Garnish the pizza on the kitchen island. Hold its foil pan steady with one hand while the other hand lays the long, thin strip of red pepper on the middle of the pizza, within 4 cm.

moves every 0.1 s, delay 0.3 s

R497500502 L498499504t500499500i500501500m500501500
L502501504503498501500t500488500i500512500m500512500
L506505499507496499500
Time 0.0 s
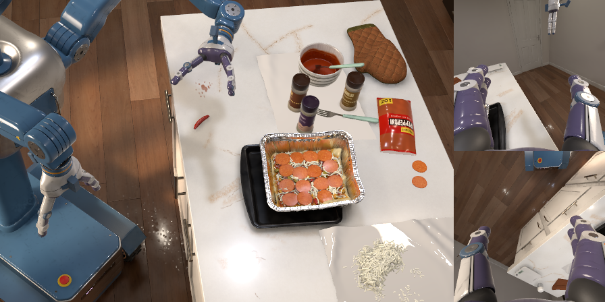C554 R436810437500600500559500581126t500425646i512574647m488574647e370775486 L506820535472507404406517529126t500575645i512426647m488426647e455801643

L510510493511493497500t500489500i500511500m500511500
L514512488514492496500t500493499i500511499m500511499
L516514486516491496500t500494500i500511500m500511500
L517516485518489495500t500494500i500511500m500511500
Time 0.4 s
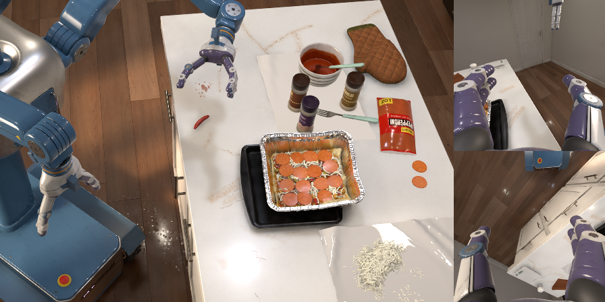C554 R436810438500600500559500581126t500425646i512574647m488574647e370775486 L508822534475514404405516527110t500564646i512437647m488437647e455799641

L518516485518488494500t500494500i500512500m500512500
L516515486517489494500t500493500i500512500m500512500
L516514486517489494500t500492500i500512500m500512500
L514514487516489493500t500491500i500512500m500512500
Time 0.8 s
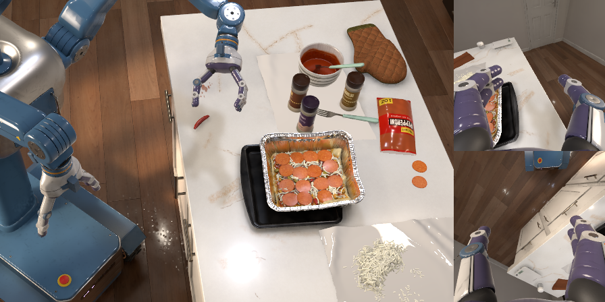C554 R436810437500600500559500581126t500425646i512574647m488574647e370775486 L516829527488535407403517519093t500558646i512448647m488448647e454790630

L513514487516488492500t500491500i500505500m500505500
L513515488516487492500t500491500i500505500m500505500
L512515488516488492500t500491500i500503500m500503500
L512516489515488491500t500498500i500501500m500501500
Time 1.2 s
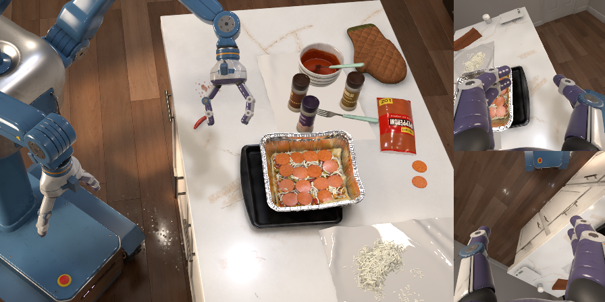C554 R436810437500600500559500581126t500425646i512574647m488574647e370775486 L524837520508559420403524508067t500548646i512463647m488463647e451782616

L512518488515488490500t500497499i500505499m500505499
L511520488515488490500t500495500i500501500m500501500
L510523487515488490500t500495500
L510526487515489489500t500499500i500500501m500500501
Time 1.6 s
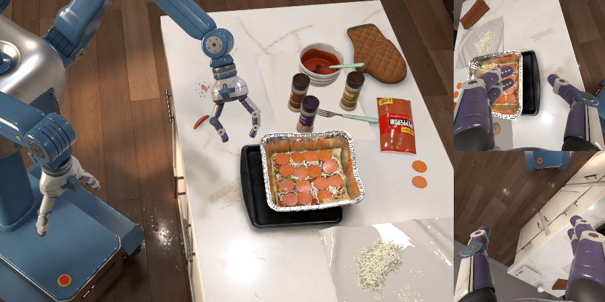C554 R436810437500600500559500581126t500425646i512574647m488574647e370775486 L531844514529573438407535498057t500540646i512466647m488466647e447777600

L509527486515491489500t500496499i500503499m500503499
L508527486513493489500t500499500i500499500m500499500
L507526489511494490500i500499500m500499500
L507523491510495491500
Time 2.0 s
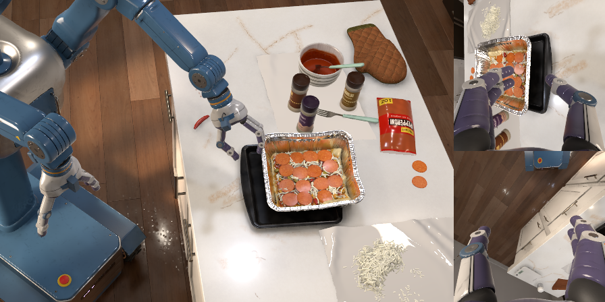C554 R436810437500600500559500581126t500425646i512574647m488574647e370775486 L536856509549579462414550494051t500536645i512467647m488467647e443777580

L506517494508495492500
L506514496506496493500
L506511498505497494500
L505509500504498495500
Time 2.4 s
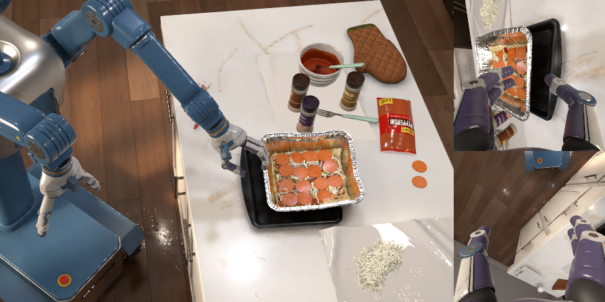C554 R436810437500600500559500581126t500425646i512574647m488574647e370775486 L540865504560576478421561496050t500534645i512467647m488467647e442783564

L503505501502498496500
hold
hold
hold
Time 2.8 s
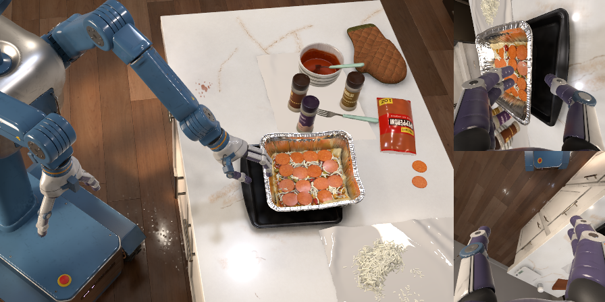C554 R436810437500600500559500581126t500425646i512574647m488574647e370775486 L543871503568572487427568498050t500535646i512467647m488467647e443788557

hold
hold
L498498502
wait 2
L498500502
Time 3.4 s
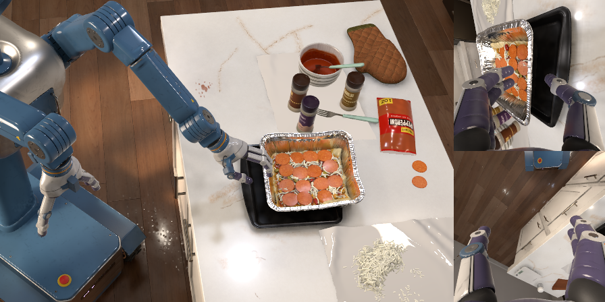C554 R436810437500600500559500581126t500425646i512574647m488574647e370775486 L544871503569571488428569497050t500535646i512467647m488467647e443789556

L504506501
L510512499501500499500
L513515499
L512515499
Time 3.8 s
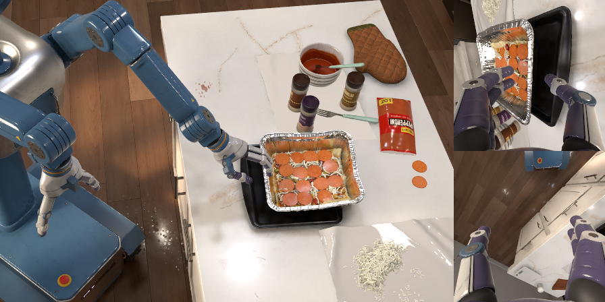C554 R436810437500600500559500581126t500425646i512574647m488574647e370775486 L544871503569571488428569498050t500535646i512467647m488467647e443789556

L510513500
L507509500
L502504501
L499501502
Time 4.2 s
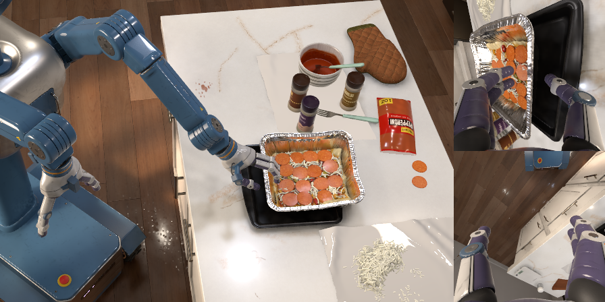C554 R436810437500600500559500581126t500425646i512574647m488574647e370775486 L550878502569571489428569498050t500535646i512467647m488467647e449794555

hold
hold
L498499501499501499500t500495500i500505500m500505500
hold
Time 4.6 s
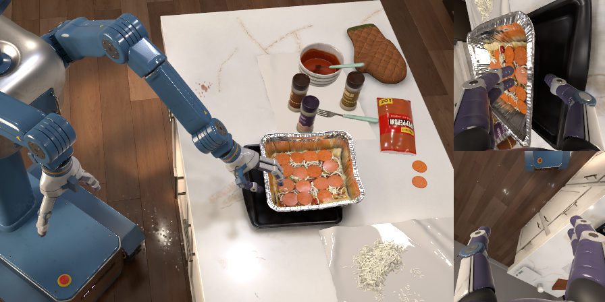C554 R436810437500600500559500581126t500425646i512574647m488574647e370775486 L552880501569571488428570498050t500535646i512467647m488467647e452797554

L498499501t500495500i500505500m500505500
Lt500495500i500505500m500505500
Lt500495500i500505500m500505500
Lt500495500i500505500m500505500
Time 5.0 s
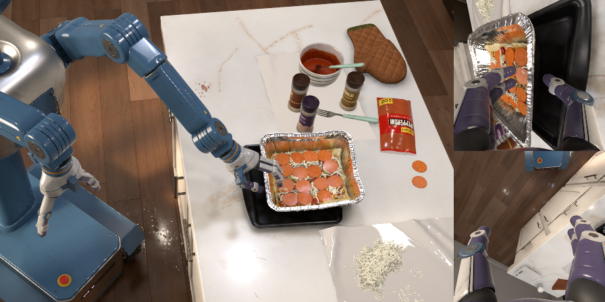C554 R436810437500600500559500581126t500425646i512574647m488574647e370775486 L552880501570571487429570498044t500531646i512470647m488470647e452797555

Lt500495500i500505500m500505500
Lt500495500i500505500m500505500
Lt500495500i500505500m500505500
Lt500495500i500505500m500505500
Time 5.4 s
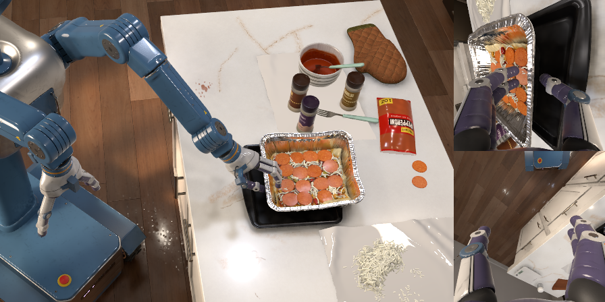C554 R436810437500600500559500581126t500425646i512574647m488574647e370775486 L552880501570571487429570498032t500525646i512476647m488476647e452797555

Lt500495500i500505500m500505500
Lt500495500i500505500m500505500
Lt500495500i500505500m500505500
Lt500495500i500505500m500505500
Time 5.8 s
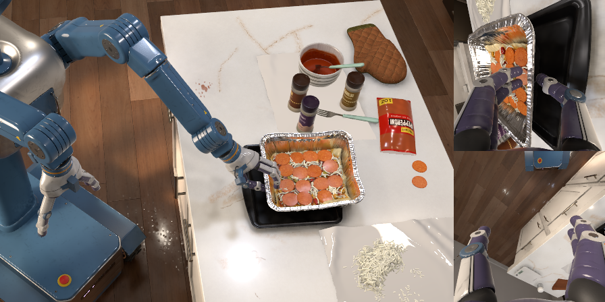C554 R436810437500600500559500581126t500425646i512574647m488574647e370775486 L552880501570571487429570498021t500520646i512481647m488481647e452797555

Lt500495500i500505500m500505500
Lt500495500i500505500m500505500
Lt500495500i500506500m500506500
Lt500495500i500506500m500506500
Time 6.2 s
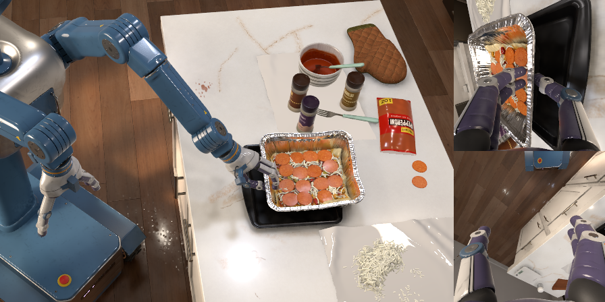C554 R436810437500600500559500581126t500425646i512574647m488574647e370775486 L552880501570571487429570498009t500513646i512487647m488487647e452797555

Lt500498499i500502499m500501499
L497500502t500495497i500504497m500502498
L495500501t500491495i500507496m500505497
L492500499t500490495i500509496m500506497
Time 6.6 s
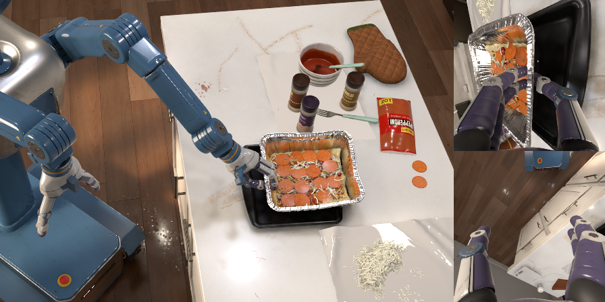C554 R436810437500600500559500581126t500425646i512574647m488574647e370775486 L552880501570571487429570498001t500510646i512491648m488493647e452797555

L489499498t500492496m500507497
L488498498t500493497i500510496
L489498498
L491499498
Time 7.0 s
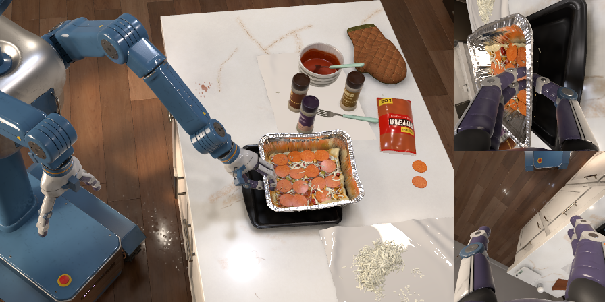C554 R436810437500600500559500581126t500425646i512574647m488574647e370775486 L551880500570571487429570498000t500507644i512490647m488493646e451796554

L492499498
L493499499
hold
hold
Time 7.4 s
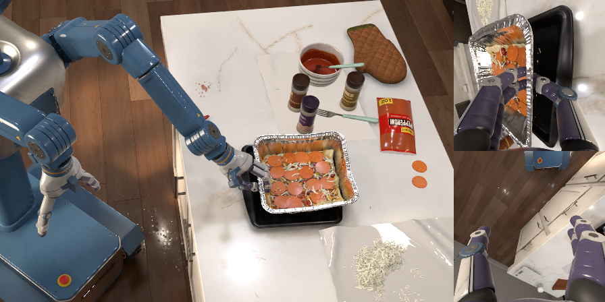C554 R436810437500600500559500581126t500425646i512574647m488574647e370775486 L547880499570571487429570498000t500508645i512491647m488493646e448795553

hold
Lt500494497i500508496m500505498
L497498501500500500500t500497499i500504499m500502499
Lt500501500i500499500m500499500
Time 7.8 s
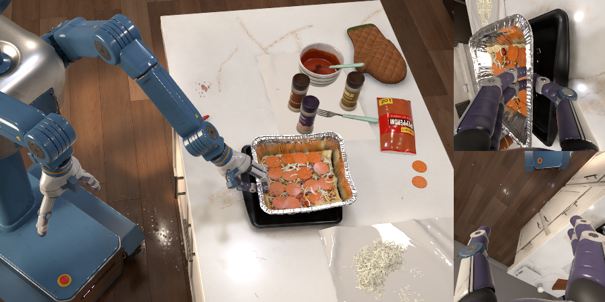C554 R436810437500600500559500581126t500425646i512574647m488574647e370775486 L546880498570571487429570498000t500508645i512491647m488493646e447795552

Lt500503500i500497500m500497500
Lt500505500i500495500m500495500
L497499502t500515500i500486499m500485500
L497499502t500523500i500478499m500477500
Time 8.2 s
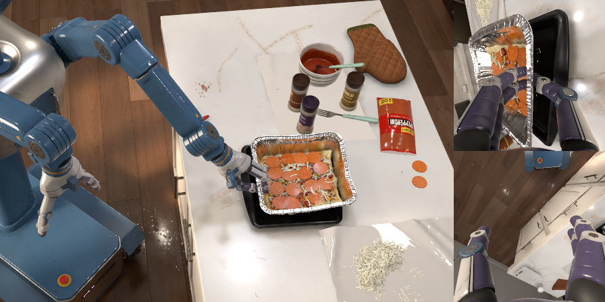C554 R436810437500600500559500581126t500425646i512574647m488574647e370775486 L546880498569571487428570498001t500509645i512490647m488492646e447795552

L497498502
L495496503t500512500i500489500m500487500
L492493503
L488489503
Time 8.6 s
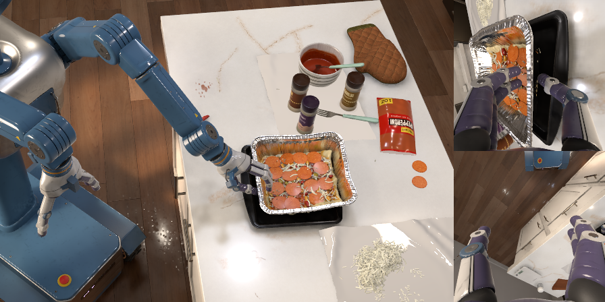C554 R436810437500600500559500581126t500425646i512574647m488574647e370775486 L546879498569571487428570498034t500527645i512474646m488476646e447795552

L484486503
L482483504
L481482504
L484485504
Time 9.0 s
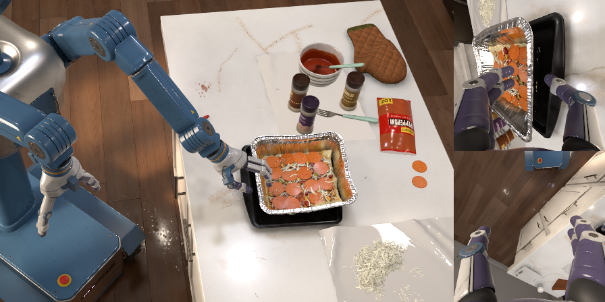C554 R436810437500600500559500581126t500425646i512574647m488574647e370775486 L543876499569571487428570498049t500534645i512468647m488468646e445793552

L489490503
L494495502
L497498501
hold
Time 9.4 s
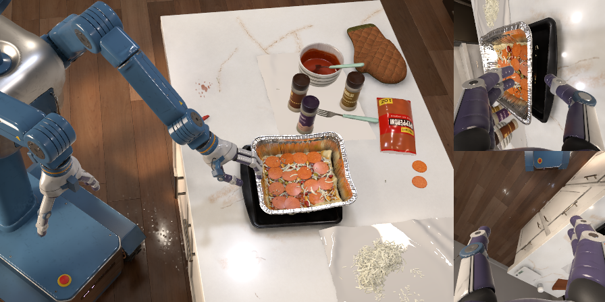C554 R436810437500600500559500581126t500425646i512574647m488574647e370775486 L537870500570571487429570498049t500534645i512467647m488467646e437787553

hold
hold
hold
hold
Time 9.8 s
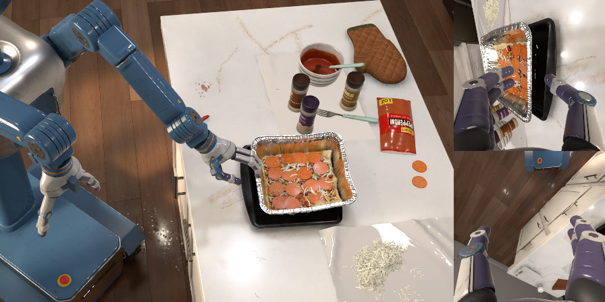C554 R436810437500600500559500581126t500425646i512574647m488574647e370775486 L536869500569571487428570498049t500534645i512467647m488467646e435786553

hold
hold
hold
hold
